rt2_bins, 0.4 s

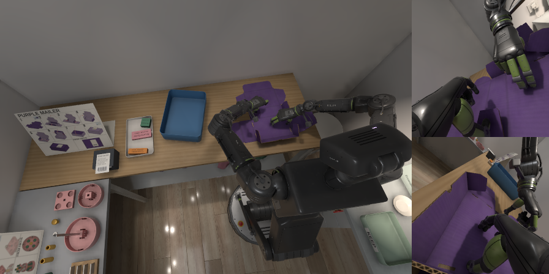R 469 -110 17, 6 1 -100, 13 99 1, 75, tips 15 0 124, 24 90 125, 6 91 125, -10 41 65, -21 40 58. L 580 -9 47, 16 -35 -92, -40 83 -39, 40, tips 15 -9 115, 15 -85 116, 6 -44 74, -10 -40 66, -22 -39 59. Base. Camera -62 403 1130, 41 -3 -91, -14 -99 -3

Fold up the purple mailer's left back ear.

0 128 128 128 128 128 128 59 128 128 128 128 128 128 128 128 128 128 128 128 128 128 128 127 135 131 128 128 128 152 128 127 129 128 128 128 128 128 128 128 128 128 128 128 128 128 128 128
